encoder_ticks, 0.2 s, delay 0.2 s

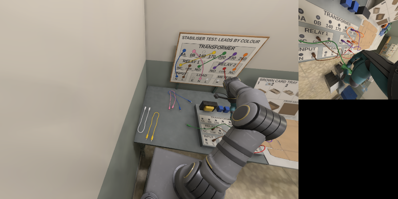R joints 30 39 19 77 -48 92 36, 407 -226 245, -83 -2 -56, 34 -81 -47, 2, tips 15 27 91, 17 46 92, 6 38 52. Torso joints 597. Base. Camera 14 178 765, 62 17 -77, 26 -97 0
2390,2489,2263,2922,1501,3099,2452,2,15,27,91,17,46,92,6,38,52,597,0,0,2048

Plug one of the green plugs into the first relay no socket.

2294,2627,2161,2999,1279,2970,2796,0,16,39,85,18,35,83,6,38,53,596,0,0,2048
